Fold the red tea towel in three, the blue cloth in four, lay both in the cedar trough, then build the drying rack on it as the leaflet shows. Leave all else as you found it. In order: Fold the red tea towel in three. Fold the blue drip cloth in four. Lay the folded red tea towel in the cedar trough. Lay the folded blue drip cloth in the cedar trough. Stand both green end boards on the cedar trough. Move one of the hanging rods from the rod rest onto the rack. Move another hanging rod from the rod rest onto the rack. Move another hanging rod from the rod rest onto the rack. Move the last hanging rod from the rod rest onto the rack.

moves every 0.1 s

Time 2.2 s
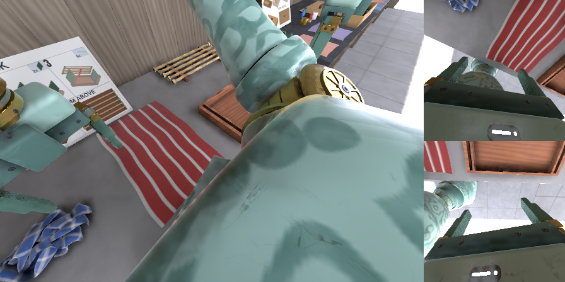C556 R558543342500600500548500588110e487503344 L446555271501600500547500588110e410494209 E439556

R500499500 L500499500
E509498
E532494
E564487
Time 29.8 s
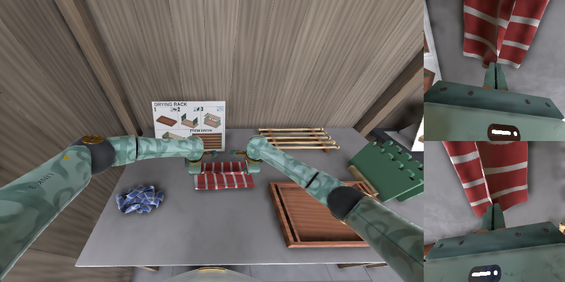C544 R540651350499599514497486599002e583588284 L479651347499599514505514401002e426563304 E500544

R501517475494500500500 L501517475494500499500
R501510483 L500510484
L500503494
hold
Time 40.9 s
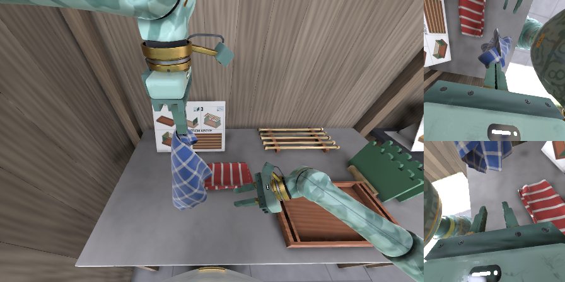C544 R516615302418557507509500600034e612592247 L481549309500600500500500400002e412491288 E500544

hold
hold
hold
hold
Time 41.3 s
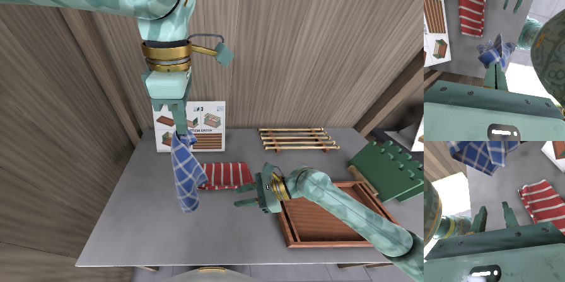C544 R517615302418557507509500600034e612592247 L481549309500600500500500400002e412491288 E500544

hold
hold
hold
hold
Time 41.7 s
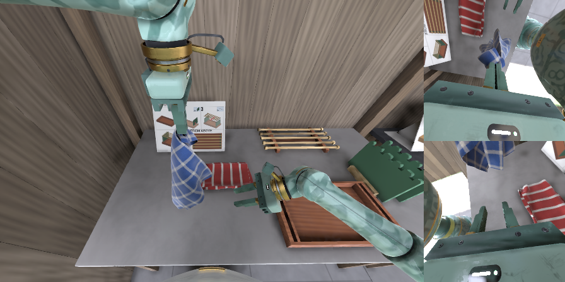C544 R517615302418557507509500600034e612592247 L481549309500600500500500400002e412491288 E500544

hold
hold
hold
hold
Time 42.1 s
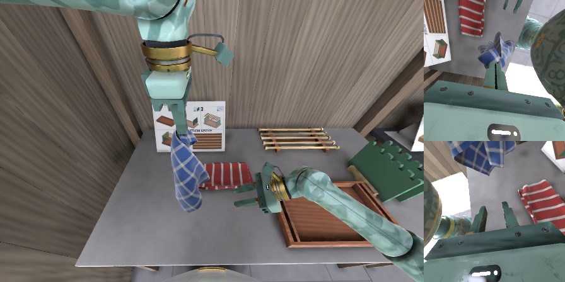C544 R517615302418557507509500600034e612592247 L481549309500600500500500400002e412491288 E500544

hold
hold
hold
hold
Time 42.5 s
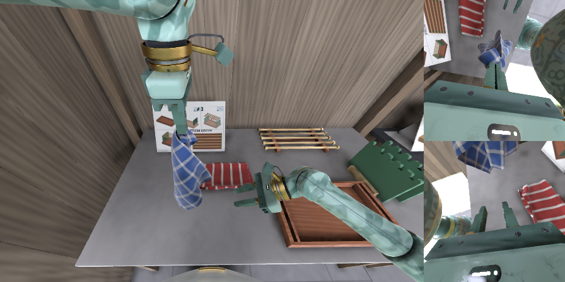C544 R517615302418557507509500600034e612592247 L481549309500600500500500400002e412491288 E500544

hold
hold
hold
hold
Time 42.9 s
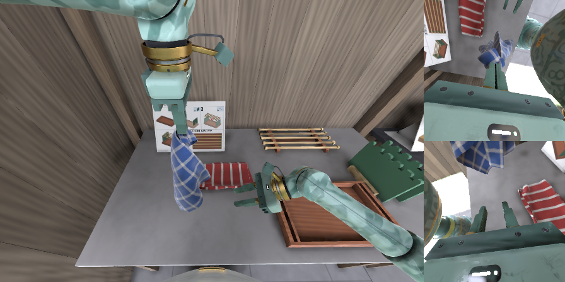C544 R517615302418557507509500600034e612592247 L481549309500600500500500400002e412491288 E500544

hold
hold
hold
hold
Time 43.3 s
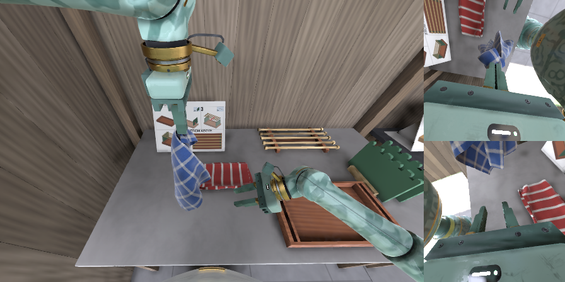C544 R517615302418557507509500600034e612592247 L481549309500600500500500400002e412491288 E500544

hold
hold
hold
hold
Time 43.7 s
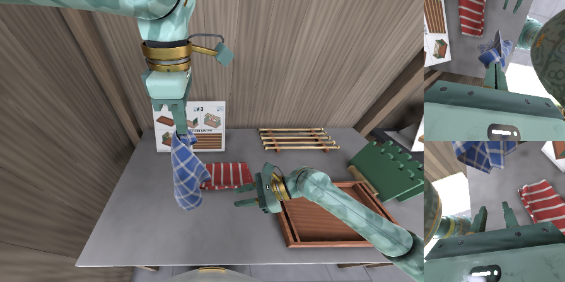C544 R517615302418557507509500600034e612592247 L481549309500600500500500400002e412491288 E500544

hold
hold
hold
hold
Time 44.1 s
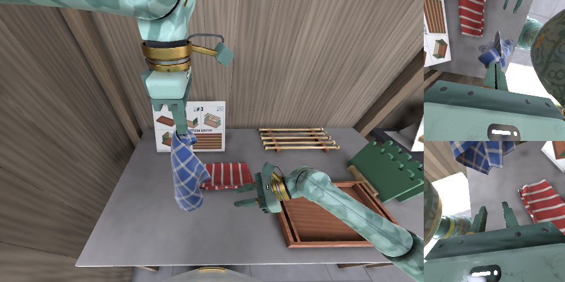C544 R517615302418557507509500600034e612592247 L481549309500600500500500400002e412491288 E500544

hold
R497498501500500501500 L499499499500508500500
R494498502 L499499499500515500500
R493498502500500502500 L498499499500518500500
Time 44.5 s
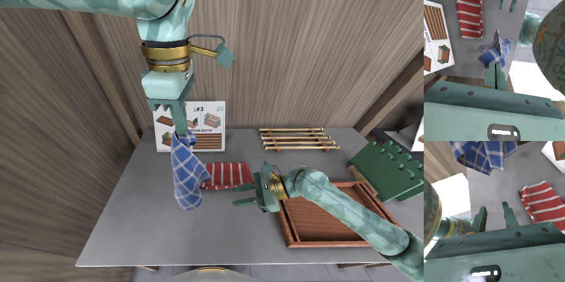C544 R515615303418556507509500600034e611592248 L481549309500600500487500401002e411493289 E500544

R493497502 L497499499500518500500
R493497502500500502500 L498499498500518500500
R493497503 L498499498500518500500
R493497503500500502500 L498499499500518500500
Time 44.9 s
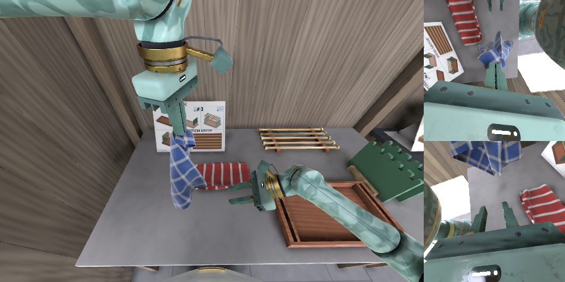C544 R512614304416554507509500600034e609594249 L480549308500600500462500408002e410496290 E500544

R493498502 L498499499500519500500
R493498502500501502500 L498499498500519501500
R494498502 L498499498500518501500
R494498502501500502500 L498499498500518500500
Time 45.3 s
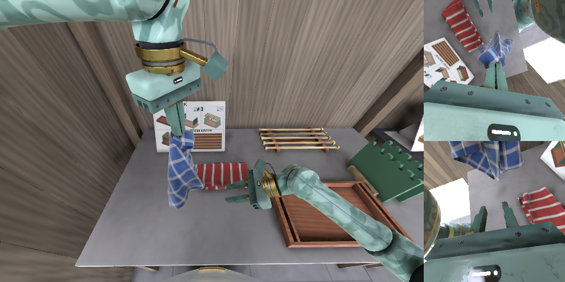C544 R509613305415552508510501600034e607596250 L479549308500600500439500421002e409499292 E500544

R493498502501500502497 L498499499500518500500
R493497503 L498499499500518500500
R493497503500501502500 L499498499500518500500
R493497502 L498499498500518500500
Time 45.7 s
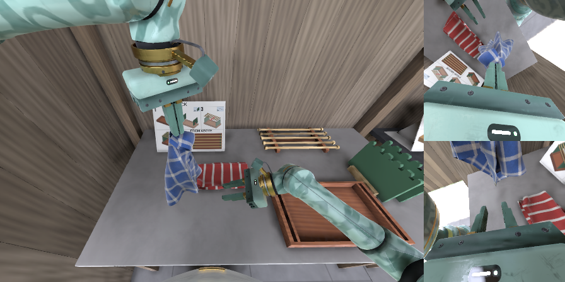C544 R507613306414550509510500600031e605597251 L478549308500600500420500440002e408503294 E500544

R494498502500500502500 L498499498500518500500
R494498502 L498499498500518500500
R493498503500500502500 L498499499500518501500
R493497503 L498499499500518501500
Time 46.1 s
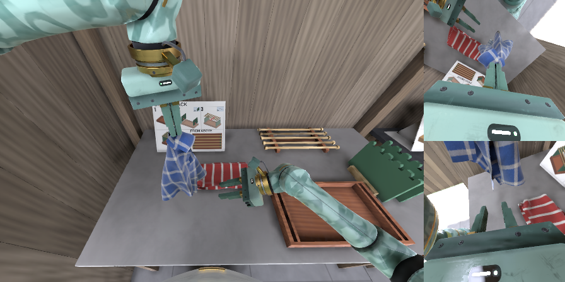C544 R504612307412548508510500600031e602598252 L477549307500600501407500463002e407506295 E500544

R494497502e492506500 L499499499500517500500
R496498500500500501500e494505498 L499499499500511500500
Re498502498
R500499500 L500499499500501500500
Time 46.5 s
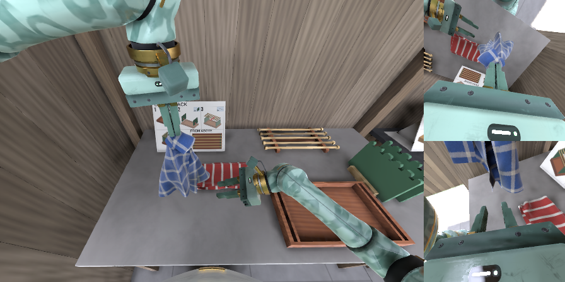C544 R502612308412547508510501600031e600600252 L477549307500600501403500475002e407508296 E500544

hold
hold
hold
hold
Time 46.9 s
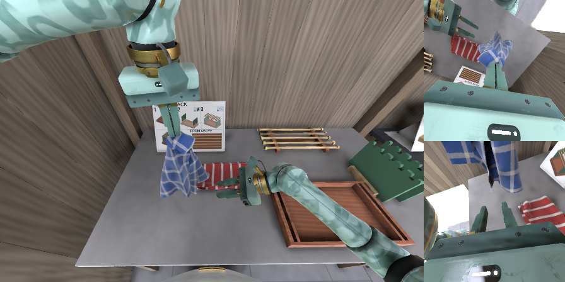C544 R502612308412547508510501600031e600600252 L477549307500600501403500476002e407508296 E500544

R499498500
hold
hold
hold
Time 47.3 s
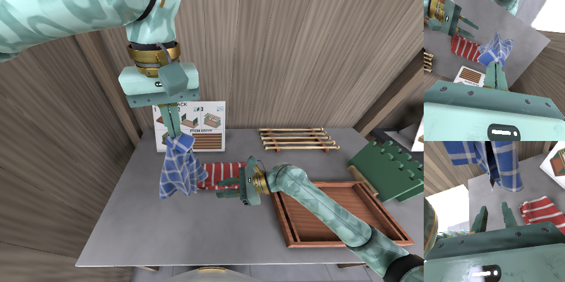C544 R502612308412547508510501600031e600600252 L477549307500600501403500476002e407508296 E500544

hold
hold
hold
hold
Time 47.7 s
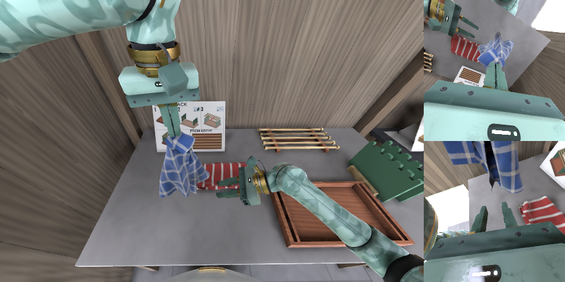C544 R502612308412547508510501600031e600600252 L477549307500600501403500475002e407508296 E500544

hold
hold
hold
hold
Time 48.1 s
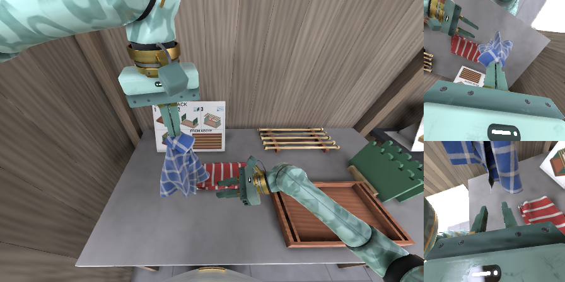C544 R502612308412547508510501600031e600600252 L477549307500600501403500475002e407508296 E500544

R492501499499505506500
R483503498498509512500
R479505497497511514500
R479504497497512514500
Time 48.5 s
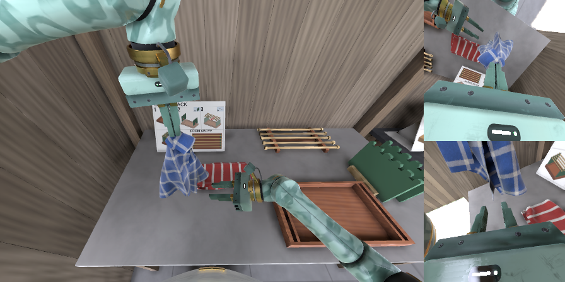C544 R496614307407533518521506598031e595605245 L477549307500600501403500475002e407508296 E500544

R480504498497512514500
R480504499497511514500
R478504500497509512500
R476504503498507508500
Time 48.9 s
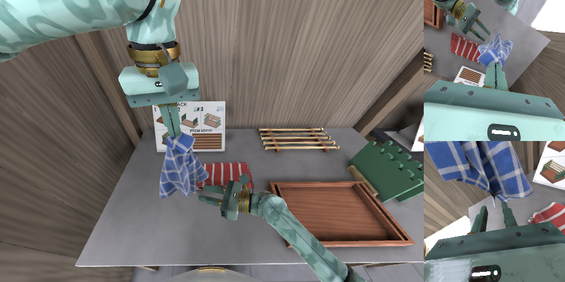C544 R487616307406517530533515593031e584612235 L477549307500600501403500475002e407508296 E500544

R474504506499504504500
R474503508e473508505
R483501505
hold
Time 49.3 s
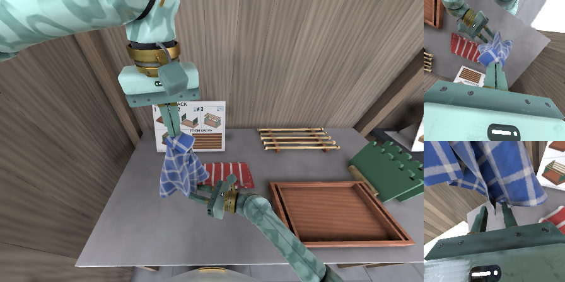C544 R478617310407515532534517592031e574615235 L477549307500600501403500475002e407508296 E500544

hold
R501499500500500500469
R500499500
hold
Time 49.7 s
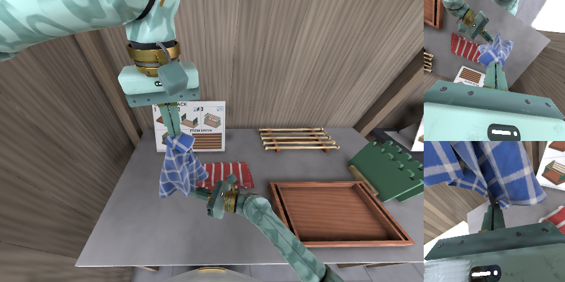C544 R478617310407515532535517592002e574615235 L477549307500600501403500475002e407508296 E500544

hold
hold
hold
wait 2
R511487499500498493500 L500509499500493500500
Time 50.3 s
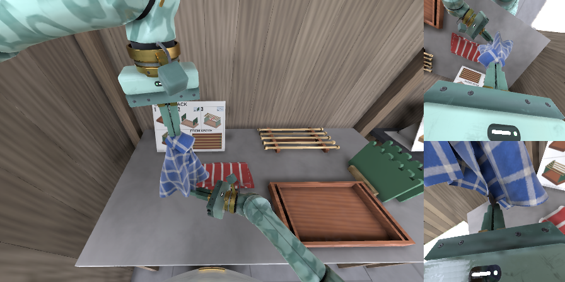C544 R478617310407515532535517592002e574615235 L477549307500600501403500475002e407508296 E500544

R522476499499495486500 L499519499500485500500
R528470500499494482500 L499524500500481500500
R529471500499495482500e528484534 L499524500500481500500
R529470500498495482500e527480537 L499524500500481500500
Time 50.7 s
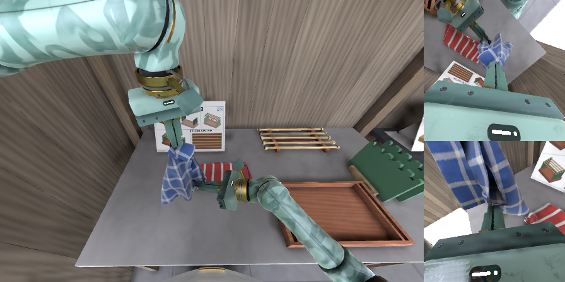C544 R488607309410536526532510594002e585610246 L476558307500600500412500453002e406511297 E500544

R528469499498495482500 L499524499500481500500
R529469500499494482500 L499524499500482499500
R530470500499494482500 L499525499500482499500
R530469500498494481500 L498524500500481500500
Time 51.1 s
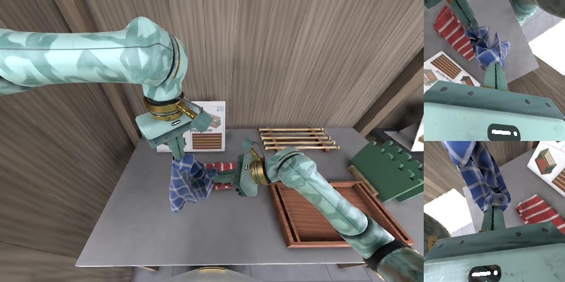C544 R500595309420557519527505596002e597597263 L476569307500600500427500431002e404515298 E500544

R529468499498494481500 L498523499501481500500
R527467499498494482500 L499523499501481500500
R524466499498494482500 L500524499500482499500
R516468499498494482500 L501522499499484497500
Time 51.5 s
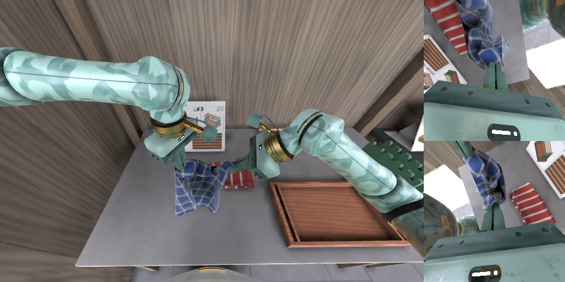C544 R511582309437576512521501598002e604576280 L476580306500600500449500414002e404519299 E500544

R508472500498494481500e490450537 L501519499498486494500
R501475500498494481500e482451536 L501516498498488491500
R498476499499495481500e479450532 L502516498498489490500
R496477499499495481500 L503516498497489490500
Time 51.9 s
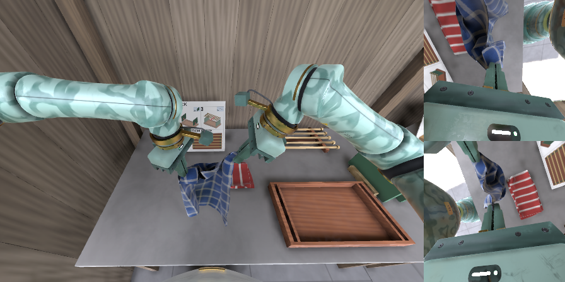C544 R513572309458591506513499599002e599556294 L477587306511599498465502406002e400526298 E500544

R496477499499495482500 L504515498497488490500
R495477500499495482500 L504515498498488490500
R495477500499495482500 L503515499498488491500
R495476499499495482500 L503516499498489491500
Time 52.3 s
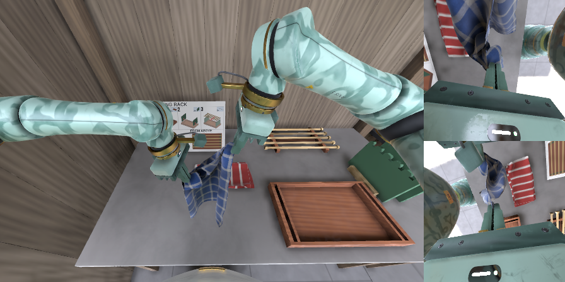C544 R511563309483598502506499600002e588534302 L478594306525597497482502402002e394535296 E500544

R495477499499495483500 L503515498497489490520
R496480500499496488500 L501511498498488488500
R498484499 L499507498500487487521
R500487499 L497505497500489486500
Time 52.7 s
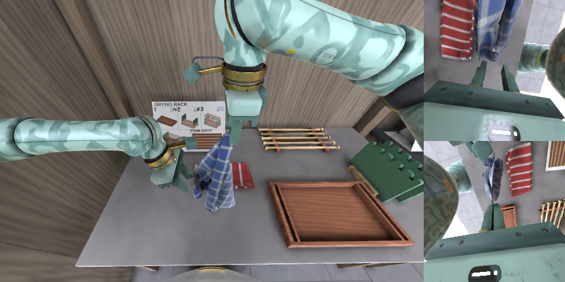C544 R510555309500600500500500600002e579519303 L479600305540591500500500400034e387543290 E500544

R501489499 L494505497500492485500
R500491500500500500500 L490506498501496483500
R499493500 L486506498501499481500
R499494500 L485506498501500481500
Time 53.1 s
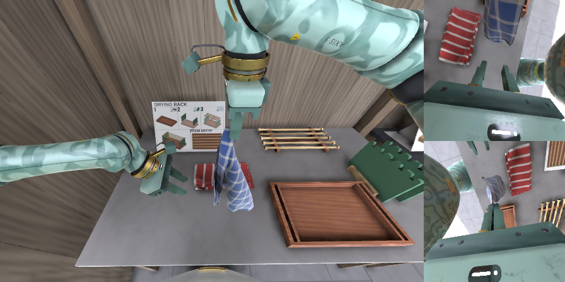C544 R509551309500600500500500600002e578516302 L475602304561579504507500400034e375551276 E500544

R500494499e499499500 L485506499501500481500
R501494499e498499500 L485506499502500481500
R501494500 L486506499502500482500
R500495500 L490503500502500489500
